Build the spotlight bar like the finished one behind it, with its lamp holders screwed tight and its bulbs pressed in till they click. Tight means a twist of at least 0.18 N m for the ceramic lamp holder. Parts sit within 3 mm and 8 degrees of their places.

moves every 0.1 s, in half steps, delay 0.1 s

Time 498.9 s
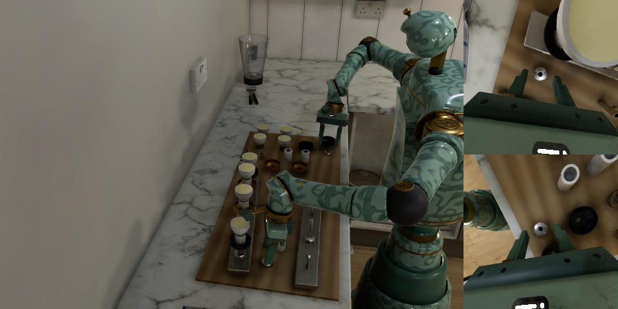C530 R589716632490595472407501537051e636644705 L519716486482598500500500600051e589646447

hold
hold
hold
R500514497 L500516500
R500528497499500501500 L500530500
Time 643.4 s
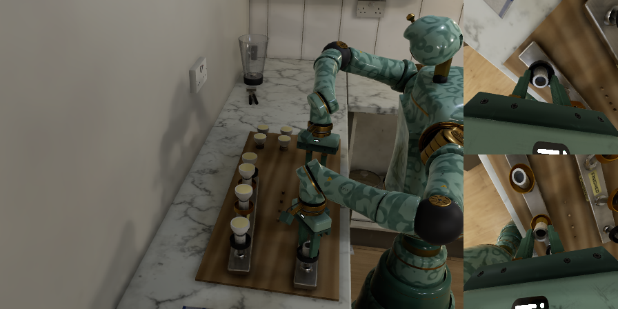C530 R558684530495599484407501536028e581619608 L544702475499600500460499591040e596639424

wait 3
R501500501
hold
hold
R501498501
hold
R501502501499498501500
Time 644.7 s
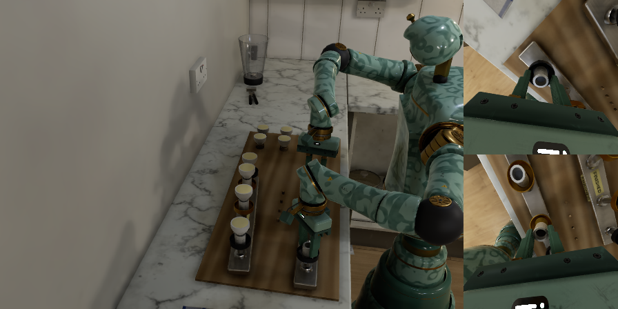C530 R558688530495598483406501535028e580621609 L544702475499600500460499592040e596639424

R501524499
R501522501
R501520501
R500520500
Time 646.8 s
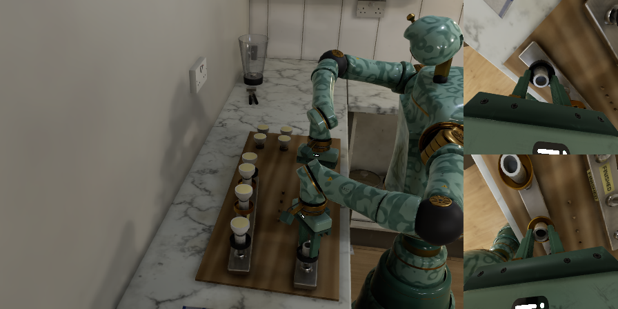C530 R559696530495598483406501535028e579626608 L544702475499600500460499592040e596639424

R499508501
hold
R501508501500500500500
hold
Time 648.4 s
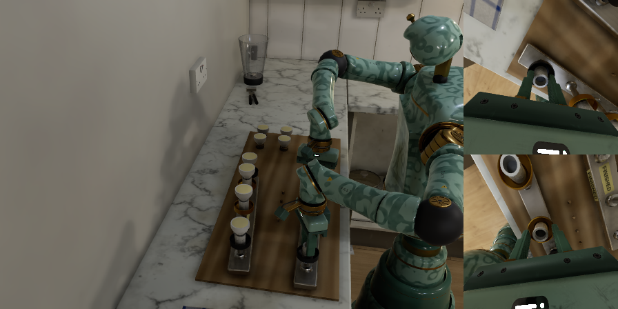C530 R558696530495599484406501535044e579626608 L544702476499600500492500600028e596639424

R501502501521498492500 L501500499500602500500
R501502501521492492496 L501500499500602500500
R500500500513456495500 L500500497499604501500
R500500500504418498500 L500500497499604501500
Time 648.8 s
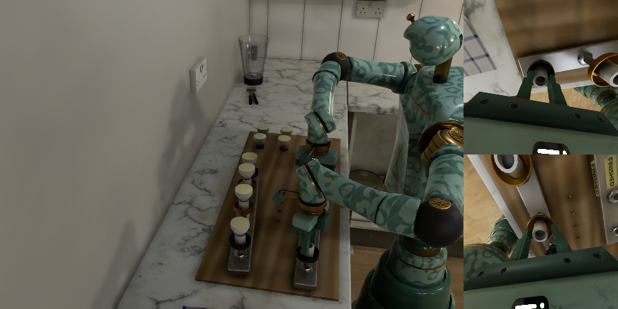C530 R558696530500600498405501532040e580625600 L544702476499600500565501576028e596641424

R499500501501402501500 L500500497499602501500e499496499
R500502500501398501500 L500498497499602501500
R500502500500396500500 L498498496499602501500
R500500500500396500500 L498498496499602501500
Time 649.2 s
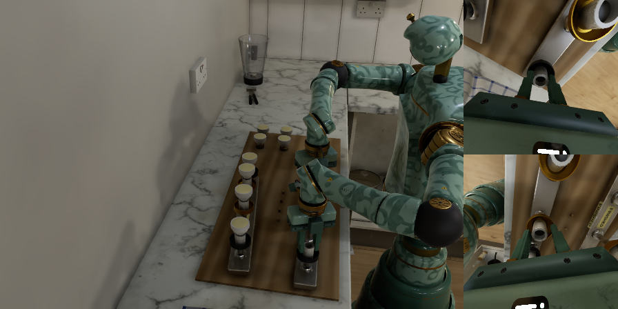C530 R558696530501600500407501464040e579633600 L544702476499600500600501507028e596640424

R501500501500398500500 L498498496499604501500
R500502500500398500500 L498498496499604501500
R500502500501398501500 L498498496499602501500
R501500499501398501500 L497498497499602501500
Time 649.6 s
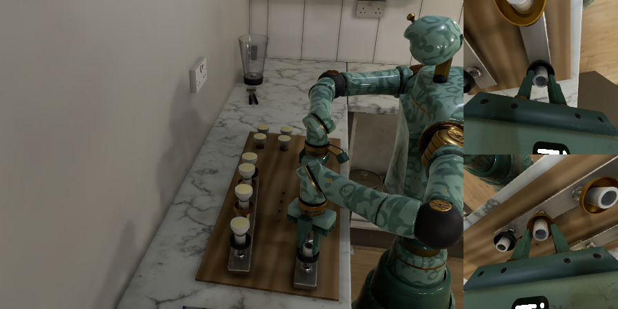C530 R558696530501600499461500408040e578642601 L545702476499600500575501434028e596642424

R501500499500396500500 L497498497499602501500
R500502500500396500500 L497498497499602501500
R499502501500398500500 L497498497499604501500e500494497
R500500500501412499485 L497498497500604503500
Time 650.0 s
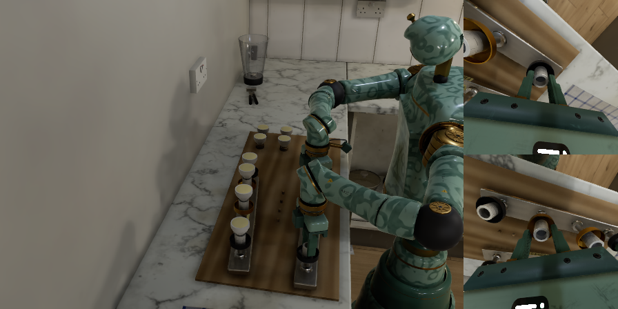C530 R558696530500600499538499408040e578649601 L545703476499600500507500400028e596642424

R500500500500486500500 L497498497500602503500
R500502500501564501500 L497498497500602500500
R497502503501600501500 L499498499499602501500
R497502503500608500500 L499498499499588501512
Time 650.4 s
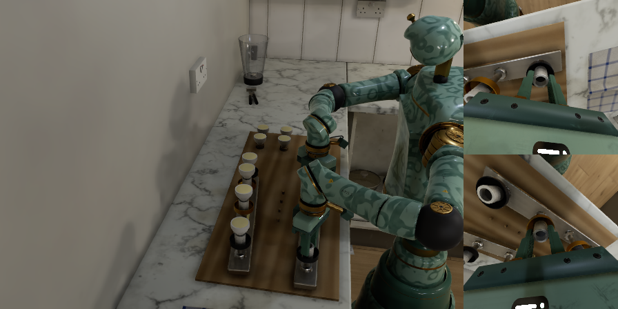C530 R559696530501600499551499414028e578650600 L545703476499600501434500425028e596642424

R497502503500608500500 L499498499500516500500
R497502503501608501500 L499498501500438500500
R496502502501608501500 L499500501500404500500
R496500502501608501500 L500500500500398500500
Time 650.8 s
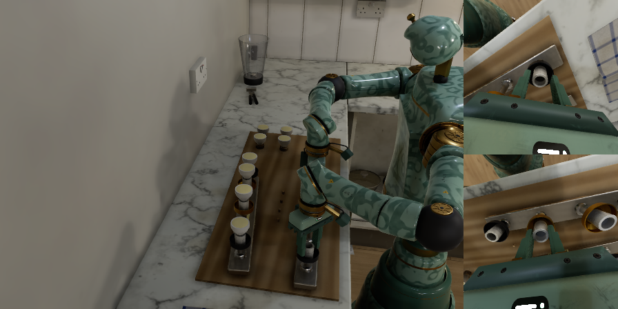C530 R559697530501600499474500404028e578643601 L544702475498600501424499435040e597643423

R496500502501606501500 L500500500500396500500
R497500500501606501500 L500500500500396500500e497492500
R499500501501608501500 L500500500500398500500
R497500500500608500500 L499500501500398500500
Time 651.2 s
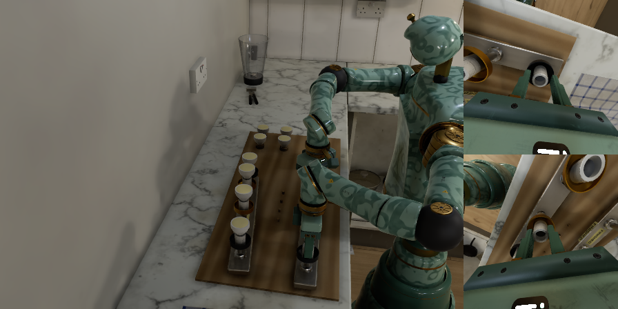C530 R559697530501600500413501451028e578635600 L544702475498600500493500400040e596642423

R497498500500608500500 L500500500500398500500
R497498500500608500500 L500500500500398500500
R497498500501608501500 L500500500500398500500
R497498500501606501500e507482496 L500500500500396500500
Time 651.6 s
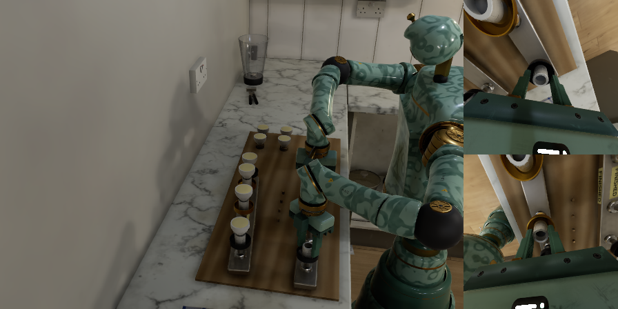C530 R559697530501600499404502529028e580627599 L544703475498600500566501425040e596642424

R497498500499606501500e501496501 L500498500500396500500e499496499
R497498500499608501500e502496504 L500498500500398500500
R497498500499608501500e500500503 L500500500500398500500
R497498500500608503500e501496499 L500500500501398501500
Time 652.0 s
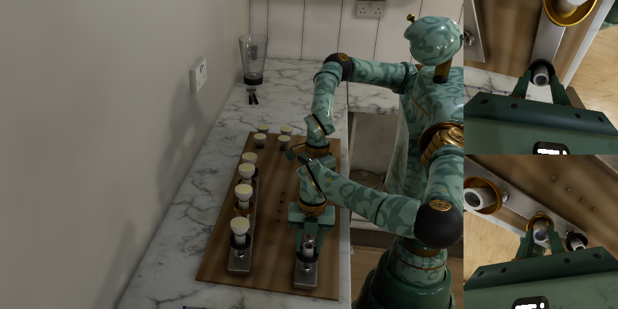C530 R559697530501600499454501589028e581625598 L544702475498600499600502494040e596641424

R497498500500608500500e503494497 L501500501501398501500
R497498500500606500500e501498501 L503500500501398499500
R497498500501606501500 L500500500501398499500
R497498500500592500512 L500498500500396500500
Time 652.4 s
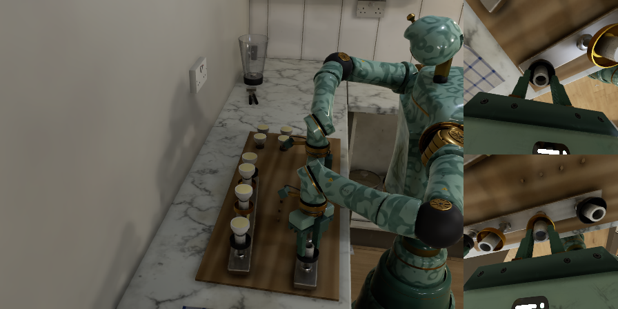C530 R559697530501600499532500595028e581624598 L544703475498600500575501566040e596641424

R497496500499518501500 L501500499500396500500
R500496500500440503500e499504504 L500500500500398500500e499492501
R500500503501404501500e488538513 L499500501500398500500
R500500503500398500500 L501498501500412500485
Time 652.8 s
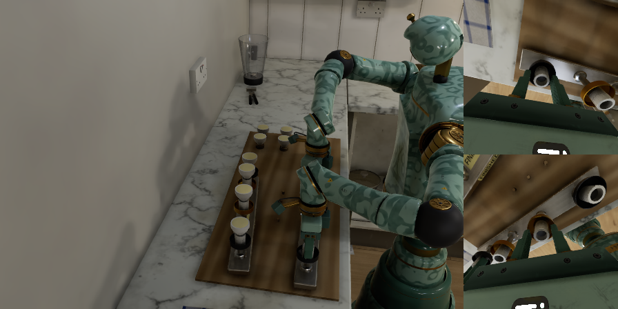C530 R558697530500600499545501589040e581622597 L544703475499600500505500600040e596640424

R499500501500398500500 L501498501500486500500
R500500500501396501500 L500498500500562500500
R501500501501396501500 L500498500500596500500
R501500501501396499500 L500498500500604500500
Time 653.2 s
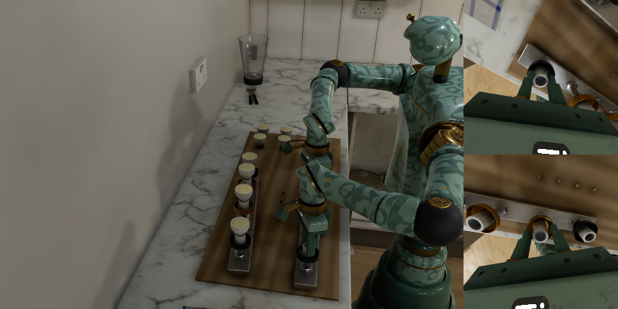C530 R558697530501600499478501597040e579632600 L544703476499600500483500598028e596640424

R500502500501396499500 L501498499500604500500e500498497
R501502499500396500500 L501498499500604500500
R501500501500396500500 L501498499500604500500
R503500500500398500500 L500498497500602500500
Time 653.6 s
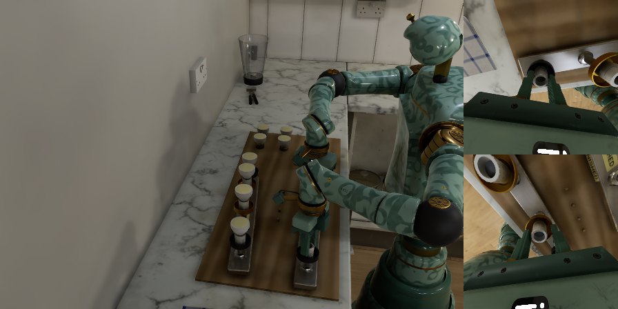C530 R558697530501600499410501543040e578641601 L544703476499600500565501576028e596640424

R501500499501398501500 L500498497500602500500
R501500499501396501500 L500498497500602500500
R500502500500396500500e503540494 L500498497500602500500
R500502500500396500500 L500498497499604501500
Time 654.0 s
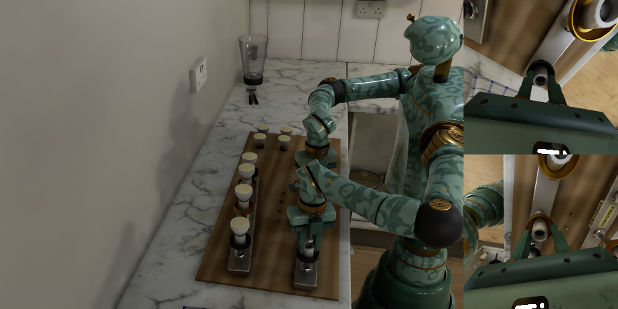C530 R558697530500600500406500465040e578648601 L544703476499600500600501507028e596641424

R501500501500396500500 L500498497499604501500
R501500501501396501500 L499498499499602501500
R500500500501398501500e507536487 L499498499499602501500e500496500
R501500499501398499500e505526489 L497498497500602500500
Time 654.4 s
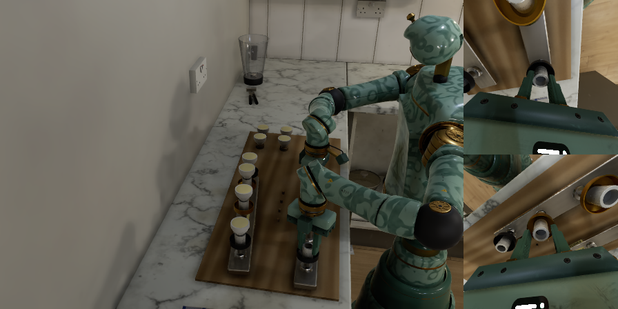C530 R558697530500600499460499408040e579655600 L545703476499600500575501434028e596642424

R500502500501396499500e503510497 L497498497500602500500
R500500500500396500500e500502500 L497498497499604501500
R500498500500396500500e499498501 L499498499500604503500
R500500500500404500500e499498501 L499498499500602503500
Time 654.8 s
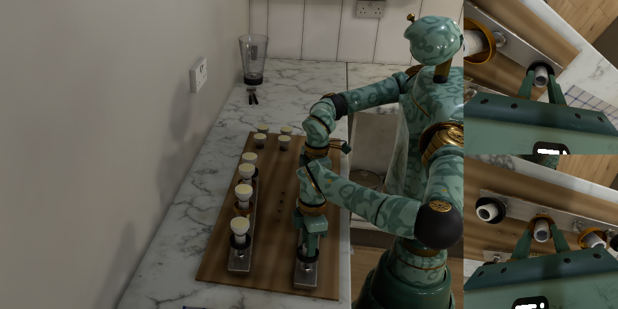C530 R558697530501600500538499407040e580659598 L545703476499600500506500400028e596642424

R500500500500440500500 L499498499499602501500
L499498499499604501500
L499498499500604500500
L499498499500596500500
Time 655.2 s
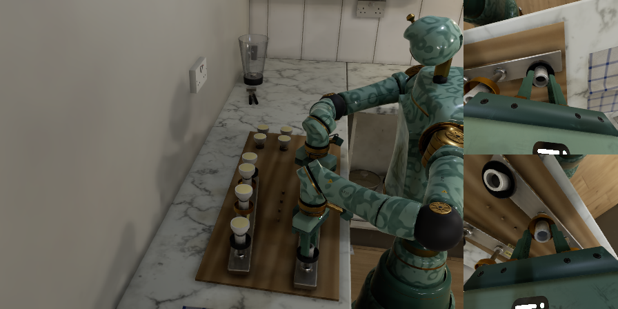C530 R558697530500600499575499434040e579659598 L545703476499600500433499425028e596643424

L499498499499558501500
L499498499499520501500
hold
hold
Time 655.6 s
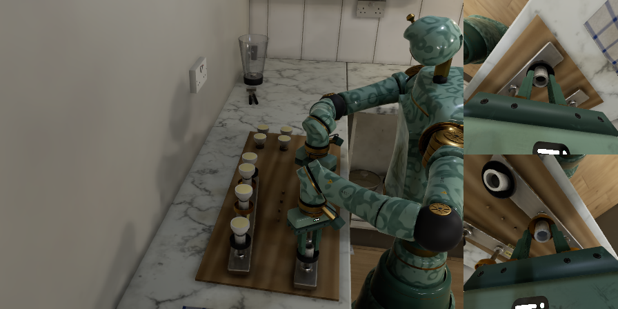C530 R558697530500600499575499434040e579659598 L544703476499600500407499463028e596643424

R500498500500542500485 L499498499500454500512
R500496500500586500500 L499498499500410500500
R500496500500600500500 L500500500500396500500e497492500
R499496501499602501500 L501500501499396501500
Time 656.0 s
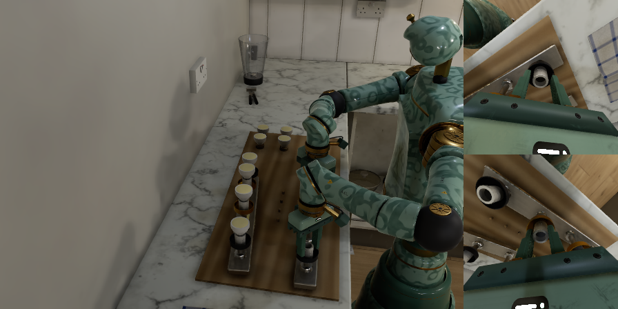C530 R559697530501600500551499414028e579656599 L544703475499600500424499435040e596643424

R499494501499602501500 L499498501499398501500
R499494501500602500500 L501500501500398500500
R499492501500602500500 L501500501501396501500
R499492501501602501500 L501498501501396501500
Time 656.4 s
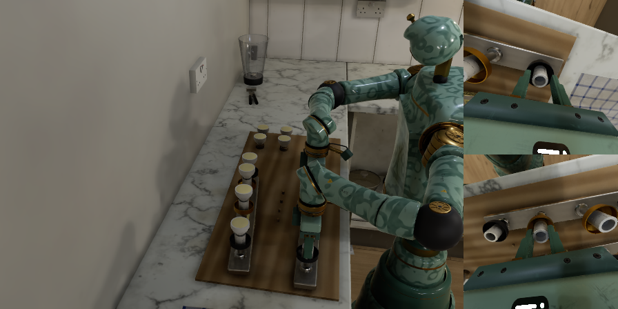C530 R559697530501600499476499403028e578648601 L544703475499600500493500400040e596642424

R500490503501602501500 L501498501500398500500
R500490503499602501500 L501498501500398500500e497492500
R499490501499602501500 L501500501500398500500
R500490503500602500500 L501498501500398500500
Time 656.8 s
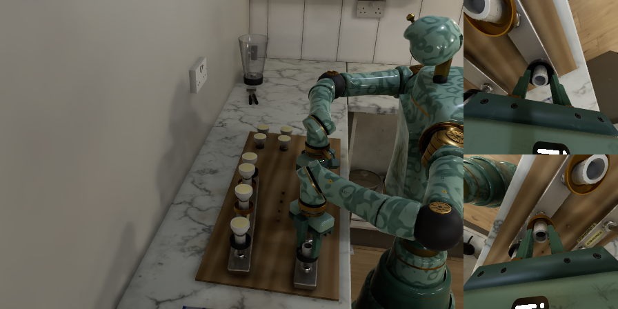C530 R559697530501600500420501440028e578640601 L544703475498600500558501419040e596642424

R501490501500600500500 L503500500500396500500
R500490500500600500500 L500498500500396500500
R500490500500602500500 L501498501500398500500
R500488500500602500500 L501498501500398500500
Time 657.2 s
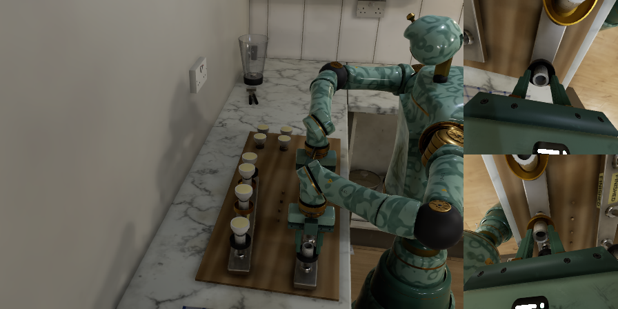C530 R558697530501600499403501523028e579632600 L544703475498600500600502495040e596641424

R501488499501600501500e504474496 L503500500500398500500e500492500
R503490500500600500500e508466491 L503498500500398500500e499492499
R503492500499602501500e508470491 L501498501501396501500
R503490500500602500500e503490497 L503500500501396501500
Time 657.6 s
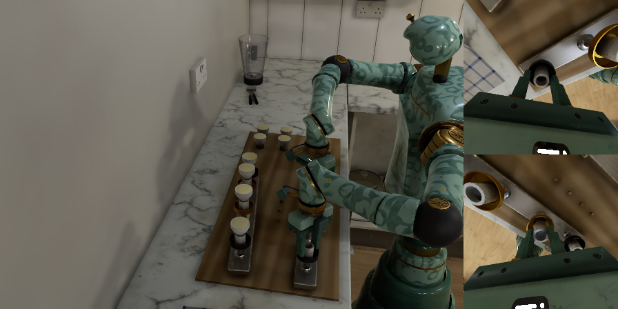C530 R558697530501600499447501585028e580626598 L544703476499600499574501567040e596640424

R503490500500600500500e501496501 L503498500500398500500
R500492500499600501500e501494501 L501498501501398499500
R501492499499602501500e501494499 L501498501500398500500
R501492499500588500512e506486497 L503498500500412500485
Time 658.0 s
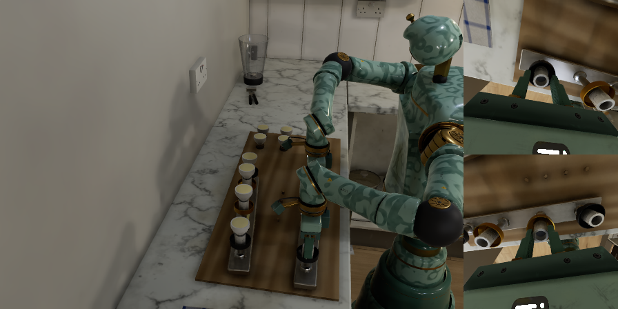C530 R558697530501600499521500598028e581624598 L544703476499600500505500600040e596640424

R501492499500514500500 L503500500500484500500
R503498500500438500500 L501500499500562500500
R500502503500406500500 L501500499500600500500
R500502503500398500500 L501500499500606500500
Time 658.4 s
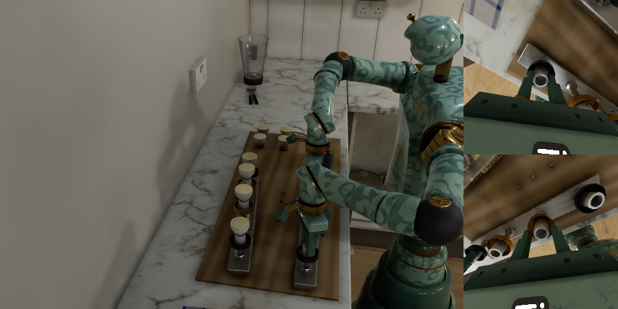C530 R558696530500600499534501594040e580625598 L544703476499600500490500600028e596640424

R503500500500398500500 L501500499500604500500
R501500501501400501500 L501500499500604500500
R501502501501400501500 L501500499500604500500
R501502499501400499500 L501500499500604500500e499498499
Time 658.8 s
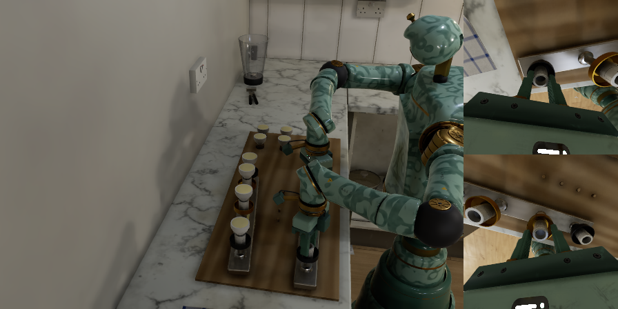C530 R558696530500600499458501591040e578633601 L544703476499600500565501576028e596641424

R500500500503400500500 L501500499500604500500
R500500500501400501500 L501500499500604500500
R500500500500398500500 L501500499499604501500
R503500500500398500500 L500500497499602501500
